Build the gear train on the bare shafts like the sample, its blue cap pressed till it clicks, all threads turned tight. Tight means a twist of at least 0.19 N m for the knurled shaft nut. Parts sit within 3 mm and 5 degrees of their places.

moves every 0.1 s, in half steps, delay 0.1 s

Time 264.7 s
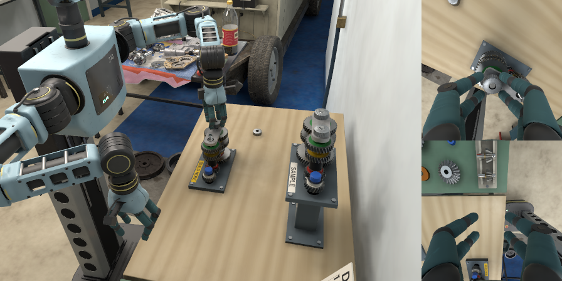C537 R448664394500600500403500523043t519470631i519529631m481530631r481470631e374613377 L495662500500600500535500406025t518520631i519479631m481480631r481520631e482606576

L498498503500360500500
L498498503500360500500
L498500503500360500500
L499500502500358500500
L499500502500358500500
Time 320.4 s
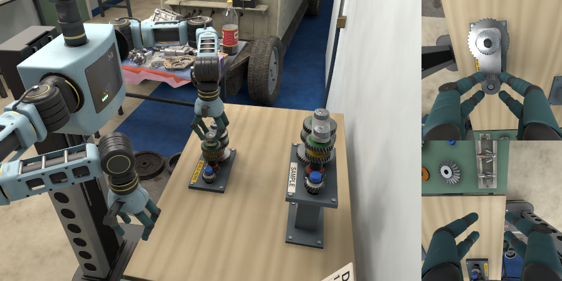C537 R448664394500600500403500523043t519470631i519529631m481530631r481470631e374611377 L492663483500600500598500480024t519520631i519480631m481480631r481520631e484610559

L498500503500352500500
L499500502500352500500
L499498502500352500500e500494497
L499498502500352500500
L498498503500376500500
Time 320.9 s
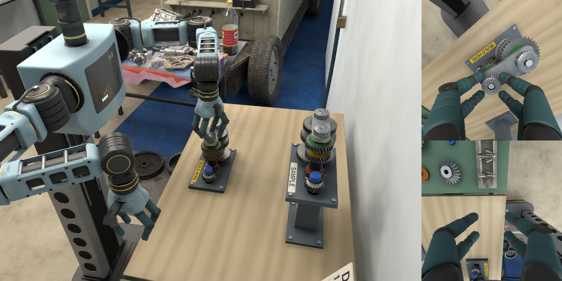C537 R448664394500600500403500523043t519470631i519529631m481530631r481470631e374611377 L492663483500600500569500572024t519520631i519480631m481480631r481520631e484610560

L498500503500418500500
hold
hold
hold
L499498502
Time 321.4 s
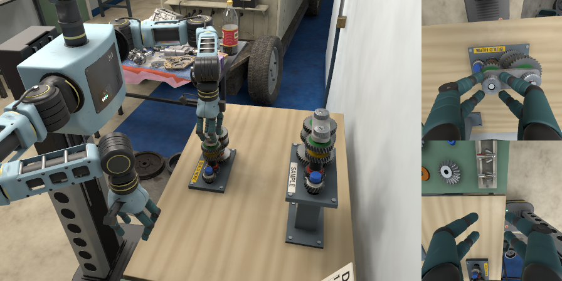C537 R448664394500600500403500523043t519470631i519529631m481530631r481470631e374611377 L492663483500600500530500595024t519520631i519480631m481480631r481520631e484609560

Lt500495500i500505500m500504500r500496500
L499500502500502500500
L498500503500504500500t500495500i500505500m500504500r500496500
L498500503500506500500t500495500i500505500m500504500r500496500
L498500503498514499500t500501500i500500499m500504500r500496500
L499500502498550499500t500501500m500504501r500496501
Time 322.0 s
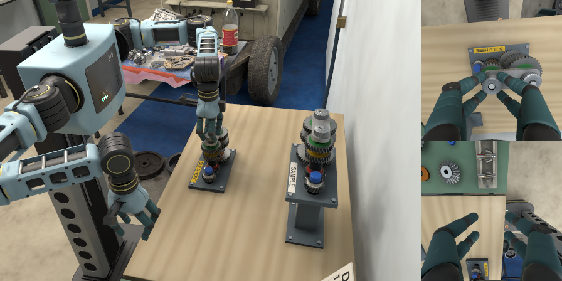C537 R448664394500600500403500523043t519470631i519529631m481530631r481470631e374611377 L491663483500600500531500595015t519515631i519484631m481484631r481516631e484609560

L500500503500592500500i500500499m500504500r500496500
L499500502500626500500m500499500r500495500
L498500503500642500500i500500501m500498500r500494500
L498500503500646500500
L498498503500648500500t500496499i500504499m500505499r500496498
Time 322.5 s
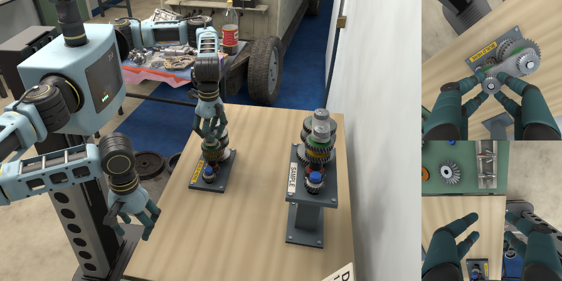C537 R449664394500600500403500523043t519470631i519529631m481530631r481470631e374611377 L492663483500600500578500562018t519516631i519482631m481487631r481511632e484610560

L498498503500648500500t500492497i500511496m500512496r500490495
L498498503500648500500t500489496i500517493m500518493r500485492
L496498505500648500500r500485492
L498498506500648500500
L498498506498648499500
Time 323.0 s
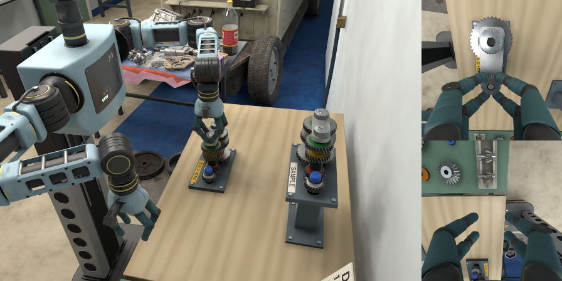C537 R448664394500600501403500523043t519470631i519529631m481530631r481470631e374611377 L491663483499600500594501467012t519513630i519485631m481490630r481509631e484610559

L501498506498648499500
L501496506498648499500
L501496506500648500500
L502496504500648500500
L502496504500648500500
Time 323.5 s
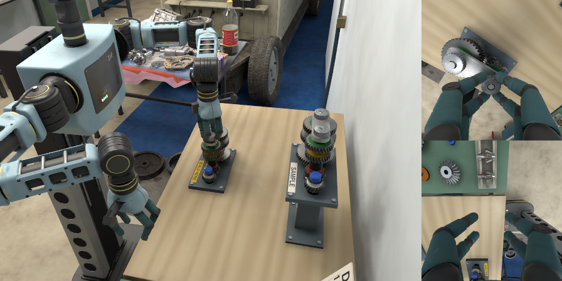C537 R448664394500600500403500523043t519470631i519529631m481530631r481470631e374611377 L491663483500600500522500402011t519513630i519485630m481490630r481509630e484610560

L504496505498648499500
L504496505498648499500
L503496502498648499500
L503496502498648499500
L503496502498648499500
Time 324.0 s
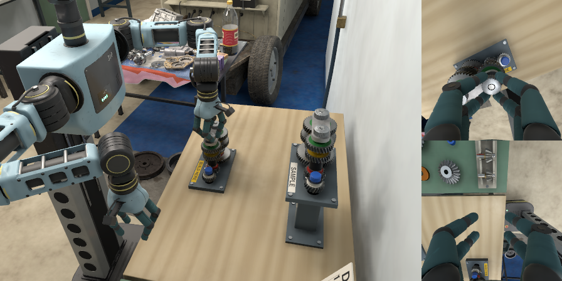C537 R448664394500600500403500523043t519470631i519529631m481530631r481470631e374611377 L491663483500600500429500429011t519513630i519486630m481490630r481509631e484611560

L503496502500648500500
L502496501500650500500
L502496501500650500500
L502496501498648499500
L500496500498648499500
